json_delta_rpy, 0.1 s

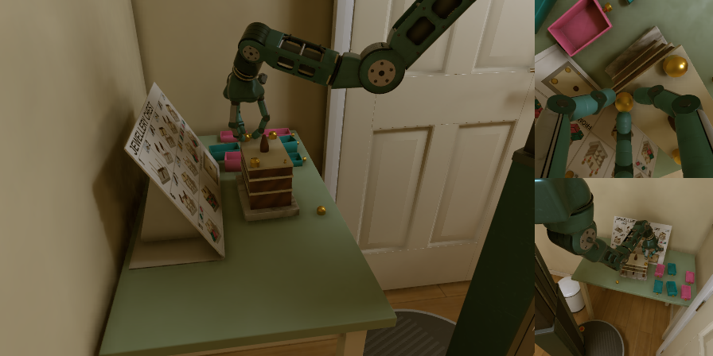R 465 328 954, -1 0 -100, -100 5 1, 24, tips 0 -20 152, 19 11 152, -17 10 151. Base. Camera -321 776 1331, 73 -48 -49, -55 -83 -1

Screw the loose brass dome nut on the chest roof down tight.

{"arm": {"position": {"x": -0.6, "y": 0.6, "z": -1.6}, "rotation": {"roll": -0.1, "pitch": -0.1, "yaw": 10.2}, "grip": 0.16}}
